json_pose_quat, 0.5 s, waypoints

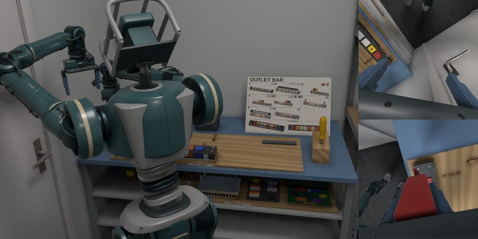R 574 -59 231, 1 0 -100, 73 -69 1, 42. L 404 103 417, 0 0 -100, 0 100 0, 110. Base. Camera -1010 446 836, 82 -44 -38, -49 -87 -6
{"right": {"position": [0.574, -0.059, 0.231], "rotation": [0.002, 0.918, 0.397, 0.003], "gripper": 0.042}, "left": {"position": [0.404, 0.103, 0.417], "rotation": [0.000, 0.000, -1.000, 0.000], "gripper": 0.110}, "base": [0.000, 0.000, 0.000]}

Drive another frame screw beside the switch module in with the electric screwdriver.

{"right": {"position": [0.572, -0.060, 0.214], "gripper": 0.032}, "left": {"position": [0.404, 0.104, 0.417]}}
